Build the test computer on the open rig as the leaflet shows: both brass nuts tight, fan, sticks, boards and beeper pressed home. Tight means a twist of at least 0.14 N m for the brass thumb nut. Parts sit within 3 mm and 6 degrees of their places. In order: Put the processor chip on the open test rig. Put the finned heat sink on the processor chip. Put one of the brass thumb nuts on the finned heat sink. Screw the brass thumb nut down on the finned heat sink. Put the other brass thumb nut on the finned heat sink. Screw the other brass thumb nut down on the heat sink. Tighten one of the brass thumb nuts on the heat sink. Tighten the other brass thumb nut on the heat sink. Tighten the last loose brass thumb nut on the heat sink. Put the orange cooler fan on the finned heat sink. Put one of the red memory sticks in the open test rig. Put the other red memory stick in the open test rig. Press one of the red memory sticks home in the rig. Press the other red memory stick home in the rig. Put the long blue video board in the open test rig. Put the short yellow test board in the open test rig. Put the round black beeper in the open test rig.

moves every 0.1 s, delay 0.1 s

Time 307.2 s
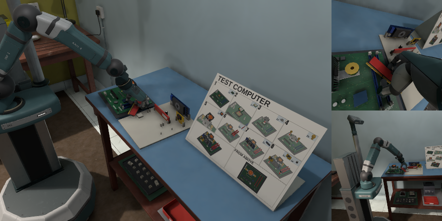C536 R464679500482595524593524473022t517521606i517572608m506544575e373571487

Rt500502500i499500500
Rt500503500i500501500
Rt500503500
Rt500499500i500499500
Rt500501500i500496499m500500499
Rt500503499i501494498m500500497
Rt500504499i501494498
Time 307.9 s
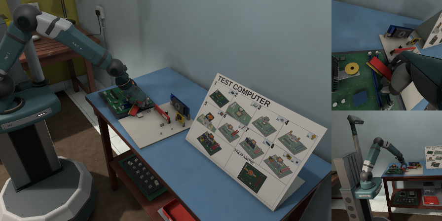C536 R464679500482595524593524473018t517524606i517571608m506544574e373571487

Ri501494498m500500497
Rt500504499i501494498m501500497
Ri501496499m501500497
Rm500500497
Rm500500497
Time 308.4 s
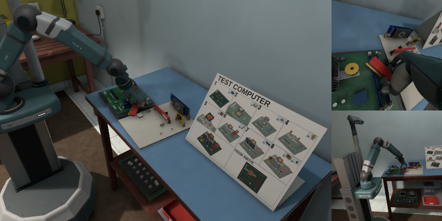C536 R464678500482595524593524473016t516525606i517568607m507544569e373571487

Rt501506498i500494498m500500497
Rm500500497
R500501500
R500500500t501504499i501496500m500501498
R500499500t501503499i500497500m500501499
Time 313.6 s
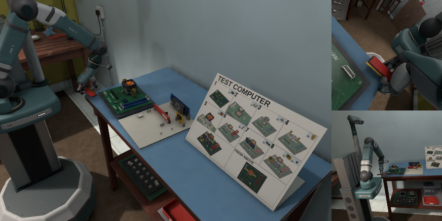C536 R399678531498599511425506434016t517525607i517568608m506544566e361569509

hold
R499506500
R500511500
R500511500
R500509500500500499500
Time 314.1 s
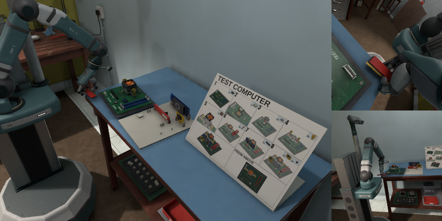C536 R399680531498599511425506434016t517525607i517568608m506544566e362569510

R500507500
R500506500
R500505500
R500505500
hold
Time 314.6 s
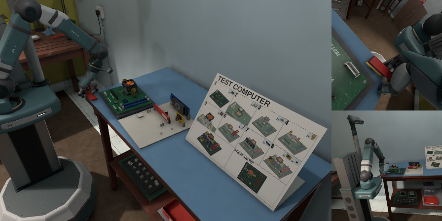C536 R399684531499599511425507434016t517525607i517568608m506544566e364570511

hold
Rt500502499i500498500
Rt500501500i500499500
Rt500499500i500501500
Rt500497500i500503500
Rt499494501i499505500
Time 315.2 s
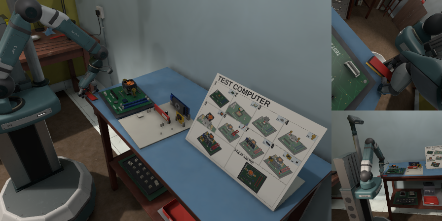C536 R399684531499599511425507434017t517524607i517568607m506544566e364571511

Rt499492500i499508500m500500504
Rt498493500i499509501m500500506
Rt499498499i499504500m500500506
Rm500500504
R500498499i500499500
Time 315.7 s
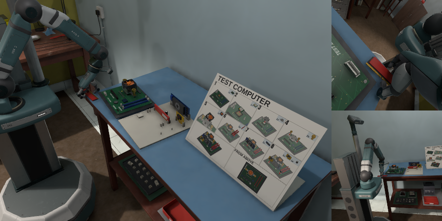C536 R399684531499599511425507434029t516517607i516577607m506544572e364571511

R500493499i500499500
R500487500
R499481500501499499500
R499477499503499497500
R499476499504499495500
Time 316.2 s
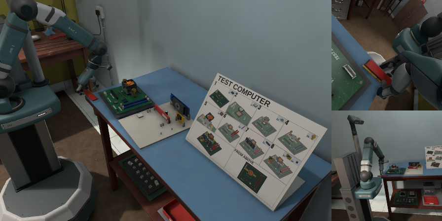C536 R399678531500599513426509434028t516517606i516576607m506544574e361568509

R499485499
R500495500501499499500
hold
R500501500500500500500
Ri500500501
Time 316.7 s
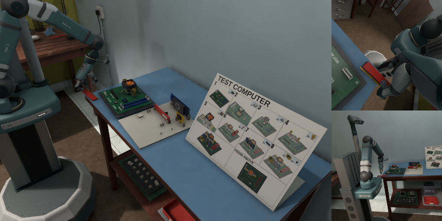C536 R399672531504599516427514433028t516517606i516576607m506544574e355564505

Rt501499504i500503506m500500505
Rt503492512i500512514m499505522
Rt500482517i502522516m498527544
Rt498475512i504524509m497552544
Rt499480505i505515503m498555527
Rt499488500i504506500m501534507
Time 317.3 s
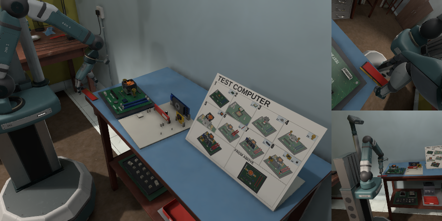C536 R399672531504599516427514433069t516500624i518600625m504567618e355564505

Ri502501500m501517500
hold
hold
B494500500
B485500500
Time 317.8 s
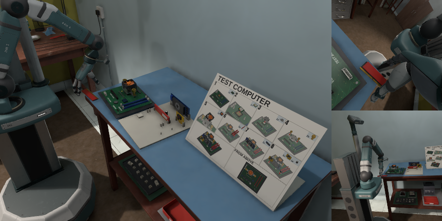C536 R399672531504599516427514433096t516488623i521606624m504606626e355564505

B473500500
B463500500
B454500499
B446500499
B440500499
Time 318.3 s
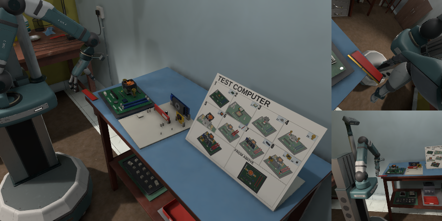C536 R390672543504599516427514434096t516488623i521606624m504606626e346564517

B435500499
B432500499
B431500499
B433500499
B435500499
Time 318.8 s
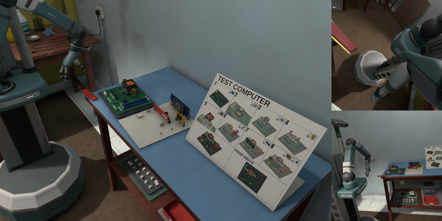C536 R369672570504599516426514434096t516488623i521606624m504606626e325564544

B440500499
B447500499
B455500499
B464500500
B474500500
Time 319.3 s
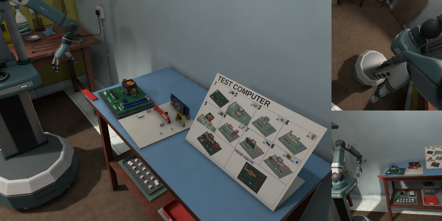C536 R351672594504599516426514434096t516488623i521606624m504606626e307564568

B485500500
hold
hold
hold
hold
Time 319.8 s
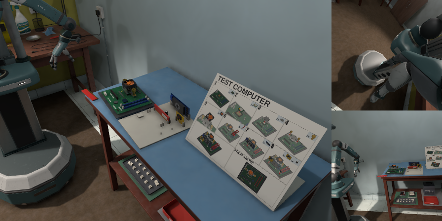C536 R346672600504599516426514434096t516488623i521606624m504606626e303564574

hold
hold
R510504486505506491500t499513501i500491501m500491500
R521507473510511482500t499516501i500489501m500488500
R526507466512513478500t500514501i500487501m500489500
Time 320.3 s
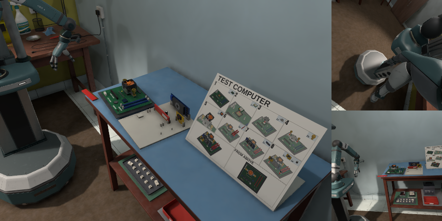C536 R348673599509598518425519437096t515491624i521603625m504604626e301563572

R526507468511513477500t500511500i500489500m500489500
R526508470510513477500t500512500i500489500m500488500
R525509470509513476500t500512500i500490500m500488500
R526510469508513475500t500511500i500489500m500488500
R527510468507512475500t500509500i500488500m500488500
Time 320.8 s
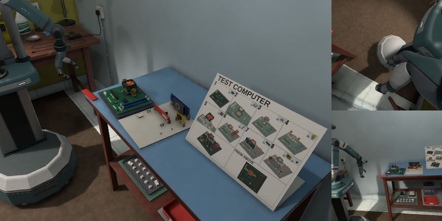C536 R364676581553580529430560462056t515513625i521584626m504584626e292558560

R529510467506511474500t500500499i500499500m500499500
R529510466505511474500t500505499i500496499m500498499
R527510464504511475500t500499500m500499500
R524510464503511477500t500504499i500494499m500495499
R517509465502510481500t500502500i500497500m500496500
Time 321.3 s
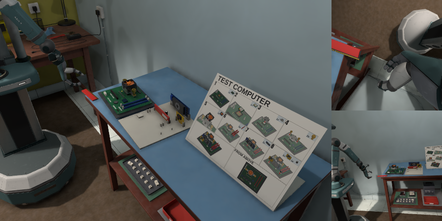C536 R380679565587545521459589482039t515521624i521574625m504575625e295559556

R509507467501509486500t500503500i500499500m500499500
R503505469500508491500t500500501i500500501m500499501
R501505471500507493500t500502500i500499500m500499500
R500504473500507494500t500499500i500501500m499500500
R499504475500506495500i500501500m500499500
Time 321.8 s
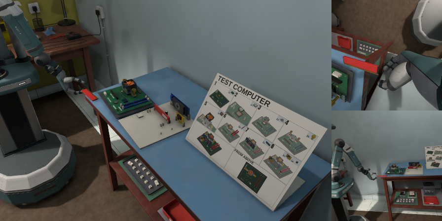C536 R385681548597522508479597488034t515523624i521571625m504572626e304562552

R499503484t500499500i500501500
R500502493
R500501498500500500500
hold
R500501499500500499500t500504500i500496500m500495500
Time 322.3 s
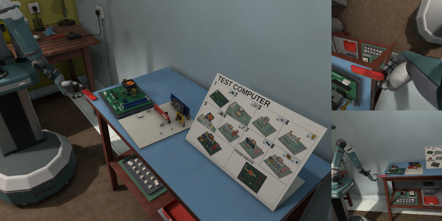C536 R385682541598518502482598489034t515522624i521572625m504571625e306563550

R504502497500501496500
R508503495500501493500t500504500i500496500
R510504494500502492500t500501500i500499500
R508503494500501492500t500505499i500497499m500498499
R506503495499501495500t500501500i500499500m500499500
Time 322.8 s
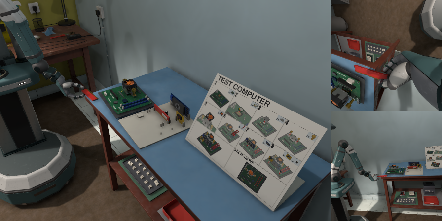C536 R388682540600510500490599489026t515526624i521567625m504566625e311566549

R505502496499501497500t500504499i500498499m500499499
R505501497t500499501i500500501m500501500
R504501497t500501500m499500500
Rt500505499i500498500m500499500
R501501499t500499500i500501500m500501500
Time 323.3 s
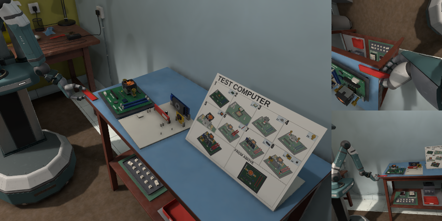C536 R391682538600504499496599488023t515528624i521566625m504566625e315568548

Rt500503500i500495500m500496500
Rt500501501i500496500
Ri500495500
Rt500503500i500495500m500496500
Rt500504500i500496500m500496500
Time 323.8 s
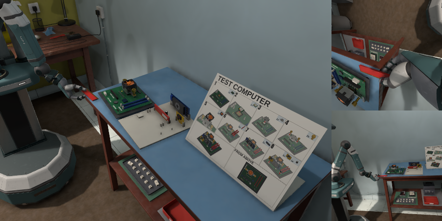C536 R391682537600504499496599488015t515532624i521561625m504562625e315568548

Rt500504500i500495500m500496500
Rt500504500i500495500m500495500
Rt500504500i500495500m500496500
Rt499500500i500499500m500495500
Rm500495500
